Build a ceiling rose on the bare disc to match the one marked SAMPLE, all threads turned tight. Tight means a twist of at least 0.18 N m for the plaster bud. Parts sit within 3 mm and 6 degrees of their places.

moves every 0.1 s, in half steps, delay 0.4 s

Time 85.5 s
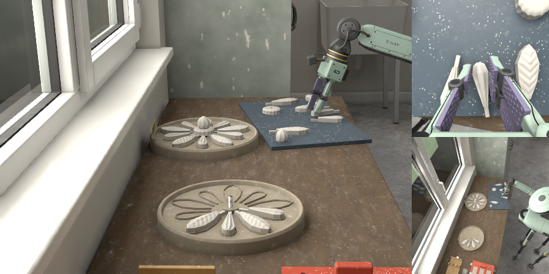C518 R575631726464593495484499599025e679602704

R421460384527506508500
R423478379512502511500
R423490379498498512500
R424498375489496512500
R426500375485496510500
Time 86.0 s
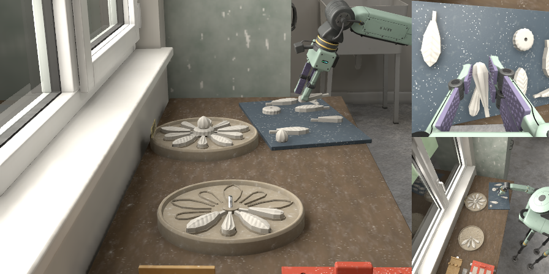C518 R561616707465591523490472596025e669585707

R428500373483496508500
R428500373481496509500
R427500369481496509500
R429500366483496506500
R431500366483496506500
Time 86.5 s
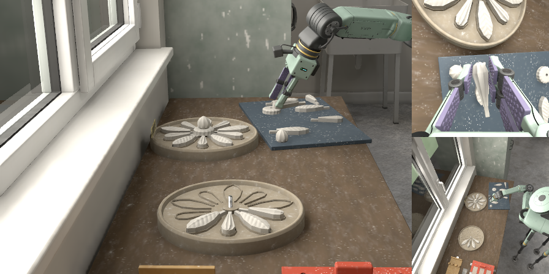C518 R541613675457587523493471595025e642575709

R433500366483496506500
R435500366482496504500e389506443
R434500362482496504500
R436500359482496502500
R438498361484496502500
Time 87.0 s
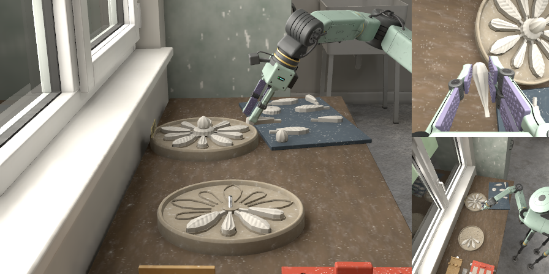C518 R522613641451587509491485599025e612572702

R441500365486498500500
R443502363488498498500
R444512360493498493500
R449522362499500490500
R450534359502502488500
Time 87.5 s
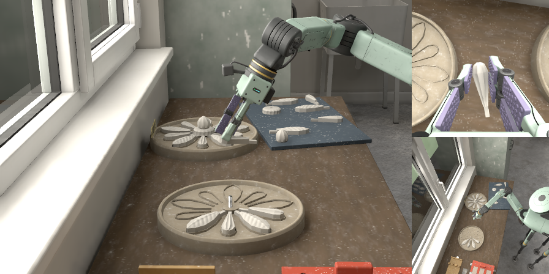C518 R505613605449586494488500599025e584573684

R453544365506502487500
R463544390509502489500
R472542415511502490500
R482528454507502495500
R492516483
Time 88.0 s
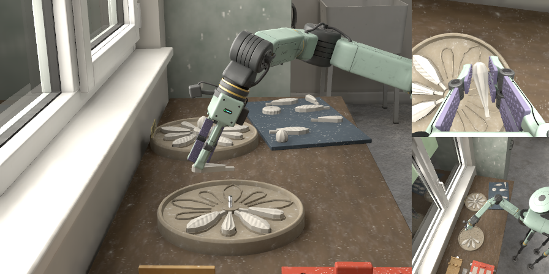C518 R491617568457590490489505599025e563574651

R496506501
hold
hold
hold
hold
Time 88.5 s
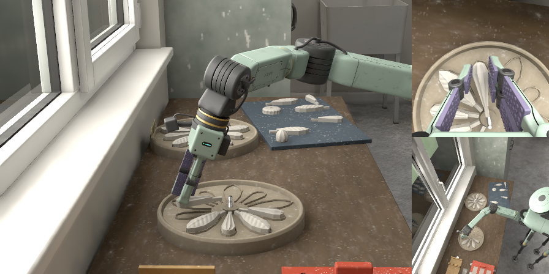C518 R485625549464593497490499600025e557577626

hold
hold
hold
R500500502
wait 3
R500512500
R500522500500502498500
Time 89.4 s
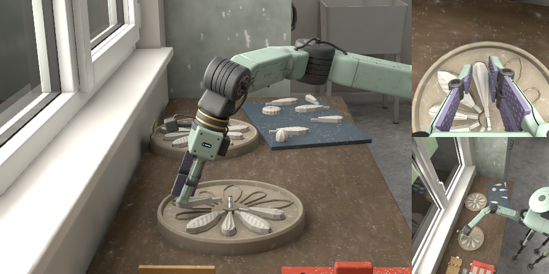C518 R485626549464593497490500600025e557578626

R498526500
R498522500500500500500
R500516500
R500508500
R500504500
hold
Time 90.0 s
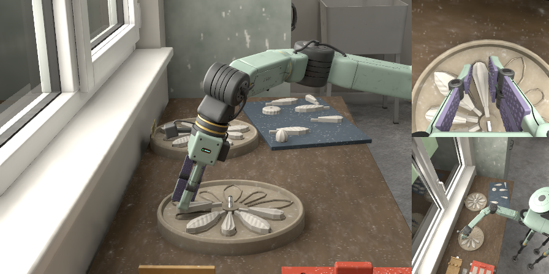C518 R485629549464593497491500600025e556579626

hold
R500500500500500500510
hold
hold
hold
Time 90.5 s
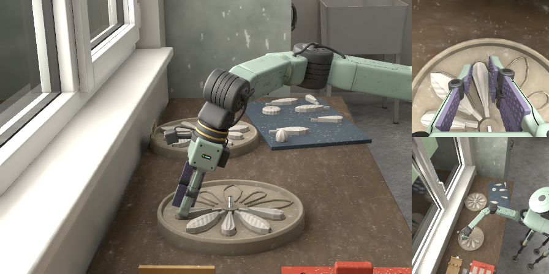C518 R485632549464593497491500600025e556580627

R500498500
R500488500
R503474506498500500515
R509458523495500505500
R519448548491500509500
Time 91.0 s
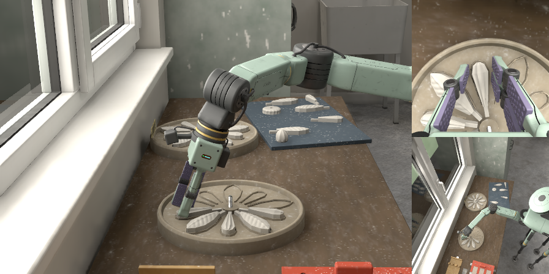C518 R485632549464593497491500600035e556580627

R534442582488498512500e527480621
R546442613488498516500e545484653
R552454630490500516500
R555466634496500513500
R557480637503502508500
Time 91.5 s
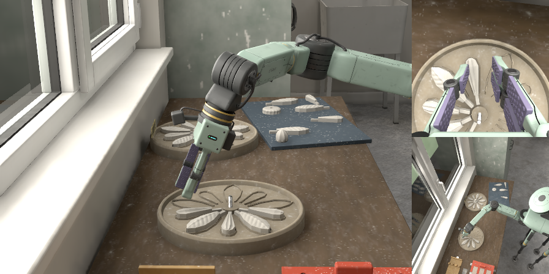C518 R487622556459591493490504599035e558576635

R557492635508504503500
R557500637512504498500
R555502636514504496500
R555502638514504496500
R557502637516504496500
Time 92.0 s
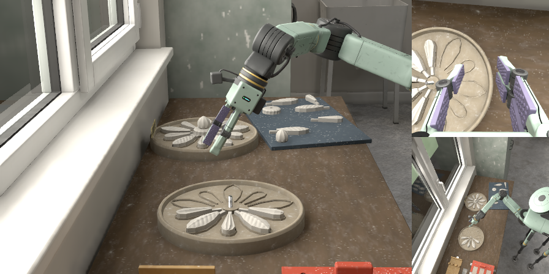C518 R502613590448585489490506599050e574573672

R557502637516506496500e600508565
R557500635516506496500
R555500636517506494500
R555502636517506494500
R555502636517506494500
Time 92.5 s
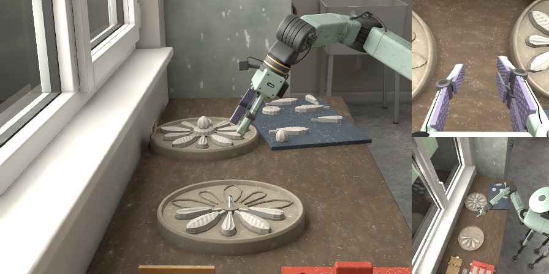C518 R517613625449586501494495600050e599572695

R557500635515506494500
R557500637517506492500
R557500635517506492500
R557500637517506492500
R557500635513506492500
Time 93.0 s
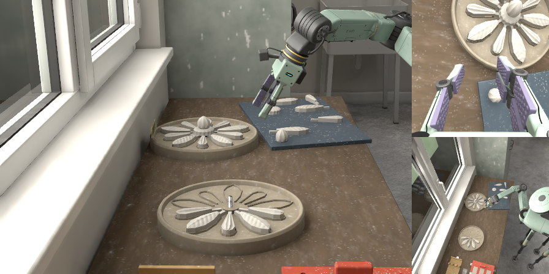C518 R532613661453587516498481598050e627574707

R557502637509504491500
R557504635503502492500e574530496
R557514635491500495500
R555524632480498499500
R555538632472496504500
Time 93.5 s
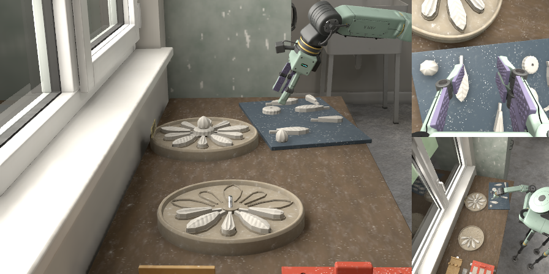C518 R548613696460587529501469595050e653577709

R553548624469494508500
R545550607469494510500
R533544580473494510500
R518530544485498506500
R506516517494500501500
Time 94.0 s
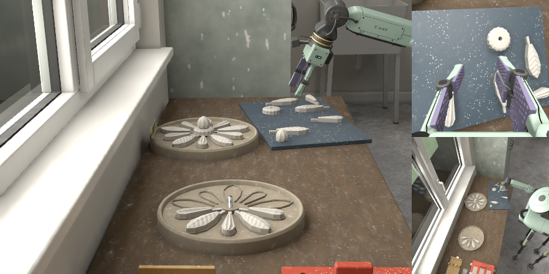C518 R563619731461591514498483599050e670590707

R501506504500500500500
hold
hold
R500498498
R500500498
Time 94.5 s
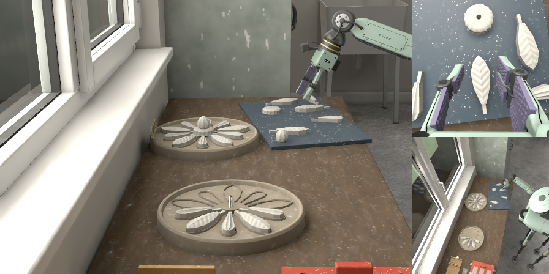C518 R569627745455589497495500600050e673601707

R500512500500498500500
R498524500500496500500
R498528500
R498522498
R500516498
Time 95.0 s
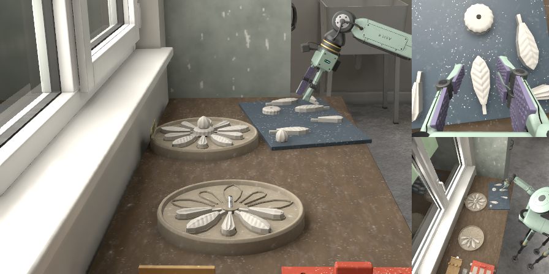C518 R569627745455589498495500600050e673601707

R500512500
hold
hold
R500498500500500500478
hold
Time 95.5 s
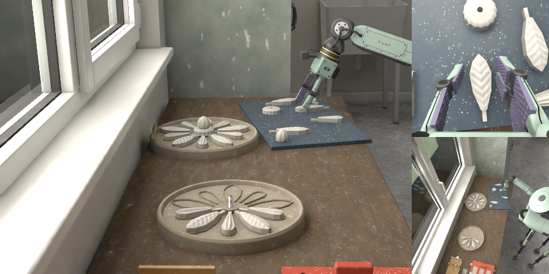C518 R569633745455589497493500600050e673604707

R500500500
hold
hold
hold
hold
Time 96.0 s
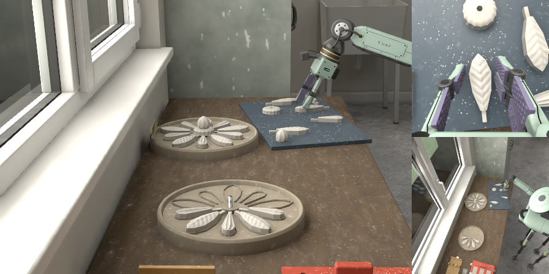C518 R569634745455589497493500600042e673605707

hold
R500486498500500500490
R499470494502500498500
R491452477511504494500
R477442453521510493500
R460434419531516492500e494432501
R450436390535518491500e474424504
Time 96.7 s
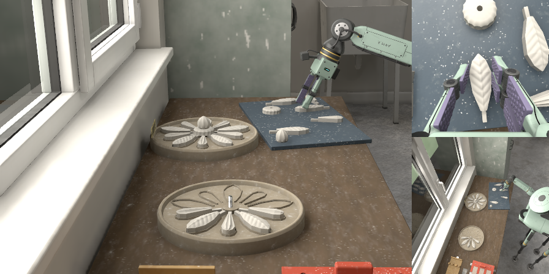C518 R569633745455589497493500600034e673604707

R442448375532518496500
R440460369524516501500
R439478365509512505500
R439492365495508509500
R437500365486506512500
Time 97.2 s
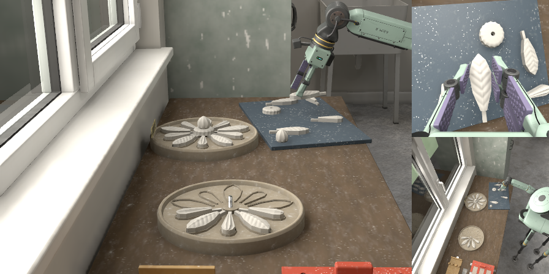C518 R562618729462590520503479598034e671590707

R440500369482504513500
R439500363477504511500
R439500365477504509500
R437500363477504509500
R437500365479504509500e392498481
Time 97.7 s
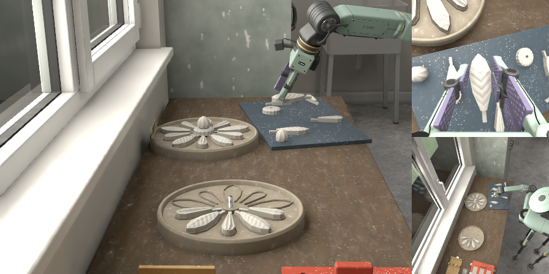C518 R545613695460587531514473595034e652577709

R439500367479504509500e391500473
R439500365477506507500e390500465
R439500363477506507500
R439500367478504505500
R439500365478504505500
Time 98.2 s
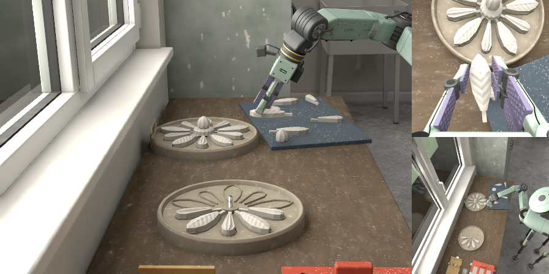C518 R529613659454587516520493598034e626575706

R439500365480504503500
R439500367482506502500
R437502365486508500500
R439510367497510496500
R440520369507512493500
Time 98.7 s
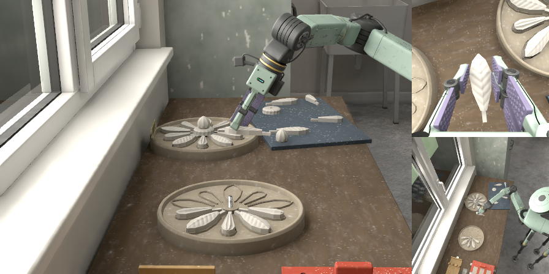C518 R512613624450587501525513596034e597574694

R440532371515514492500
R443540377519516491500
R451540394524516495500
R463536420522514497500
R478524457514508498500
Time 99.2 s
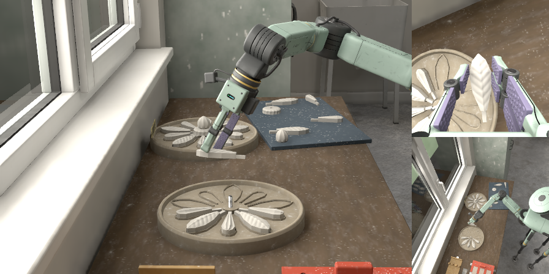C518 R496615589453588500533518593034e571571666

R490514485
R494506501502500502504
hold
R498500502500500500500
hold
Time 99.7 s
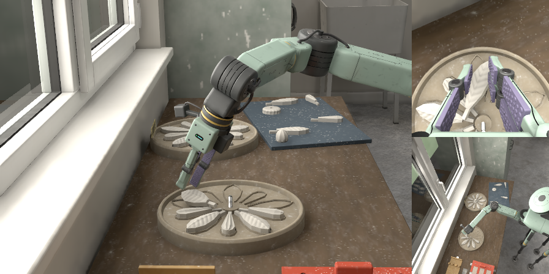C518 R485624564460589520545500589024e558573628

R500500500
R502500500498504500525
R508500503495516497500
R513500504493530495500
R517500506489538493500
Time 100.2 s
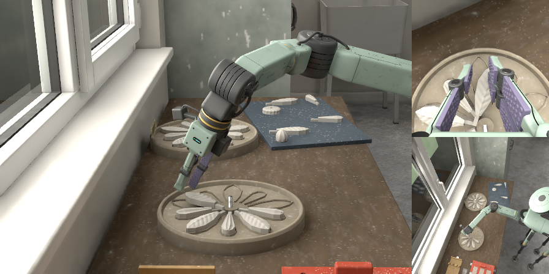C518 R484625564460589521545499589025e558574627

R517502506489540493500
R515504506491534495500
R512508502493526495500
R506512501495516497500
R504516501498508498500
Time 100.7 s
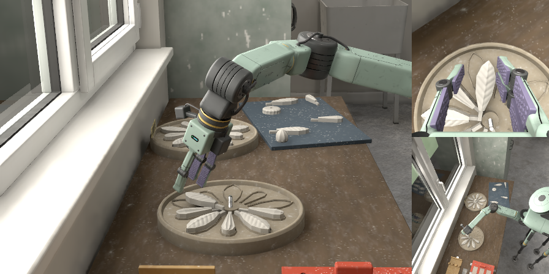C518 R487625565466591523561502579050e557574626

R502518500
R500516500
R500512500
R500508500500500500478
hold
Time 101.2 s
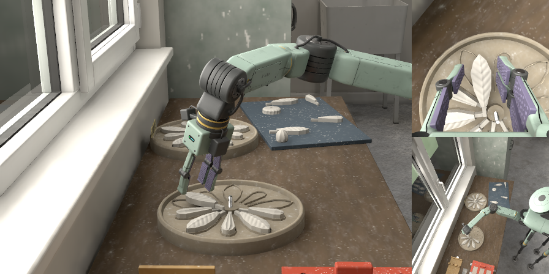C518 R489627566474594524576504565050e557576625

hold
hold
hold
hold
R500500500
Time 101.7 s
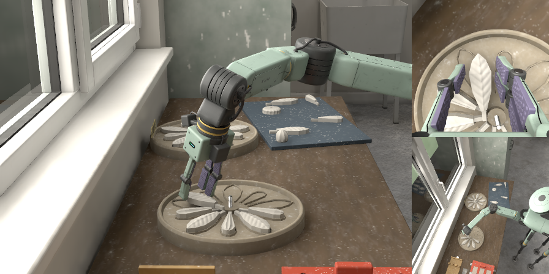C518 R490630566475594524576504565043e557577625

R500500500500500500490
hold
hold
hold
hold
R500494500
